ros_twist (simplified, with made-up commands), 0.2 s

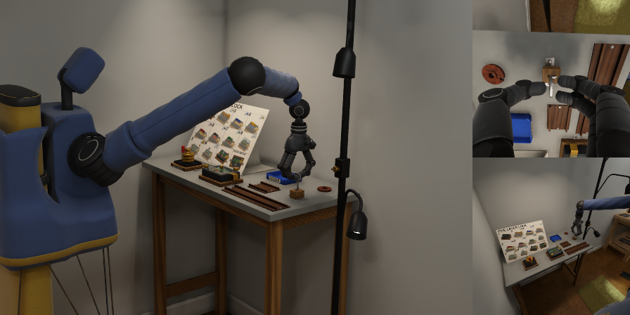R 796 -380 936, 1 0 -100, -100 -1 -1, 16, tips 0 -20 159, 15 19 160, -15 19 160. Base. Camera -837 -2288 1658, 56 79 -25, 82 -57 1

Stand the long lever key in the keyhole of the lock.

twist: {linear: {x: 0.001, y: -0.002, z: -0.018}, angular: {x: 0.00, y: 0.00, z: 0.00}}
gripper: {position: 0.009}
thumb: {thumb_x: 0.000, thumb_y: 0.006, thumb_z: 0.000}
index: {index_x: 0.000, index_y: -0.011, index_z: 0.000}
middle: {middle_x: 0.000, middle_y: -0.009, middle_z: 0.002}
cmd_vel: {linear: {x: 0.000, y: 0.000}, angular: {z: 0.00}}
